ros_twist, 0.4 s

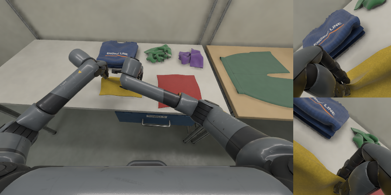R 612 66 906, 5 0 -100, 99 -13 5, 1, tips 17 34 123, 24 50 125, 6 52 126, -13 48 121. L 637 259 911, 0 0 -100, -99 11 0, 0, tips 16 -35 124, 24 -51 125, 6 -50 126, -13 -48 121. Base. Head 0 55. Camera 122 0 1403, 57 0 -82, 0 -100 0

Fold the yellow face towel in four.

right_twist: {linear: {x: 0.043, y: -0.002, z: 0.094}, angular: {x: -0.02, y: -0.08, z: 0.04}}
right_gripper: {position: 0.000}
right_thumb: {thumb_x: 0.000, thumb_y: 0.000, thumb_z: 0.000}
right_index: {index_x: 0.000, index_y: 0.000, index_z: 0.000}
right_middle: {middle_x: 0.000, middle_y: 0.000, middle_z: 0.000}
right_ring: {ring_x: 0.000, ring_y: 0.000, ring_z: 0.000}
left_twist: {linear: {x: 0.018, y: 0.001, z: 0.100}, angular: {x: 0.00, y: -0.12, z: 0.04}}
left_gripper: {position: 0.000}
left_thumb: {thumb_x: 0.000, thumb_y: 0.000, thumb_z: 0.000}
left_index: {index_x: 0.000, index_y: 0.000, index_z: 0.000}
left_middle: {middle_x: 0.000, middle_y: 0.000, middle_z: 0.000}
left_ring: {ring_x: 0.000, ring_y: 0.000, ring_z: 0.000}
cmd_vel: {linear: {x: 0.000, y: 0.000}, angular: {z: 0.000}}
head: {pan: 0.00, tilt: 0.00}
